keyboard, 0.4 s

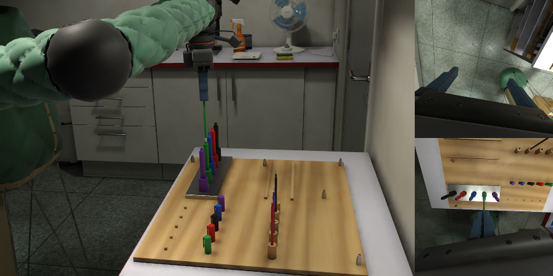R -20 292 1141, 1 100 1, 8 0 -100, 3. L 18 235 1812, 0 100 0, -18 0 -98, 110. Base. Camera 555, -1 34 94, 100 4 0

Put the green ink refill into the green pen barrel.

R> f13 x3
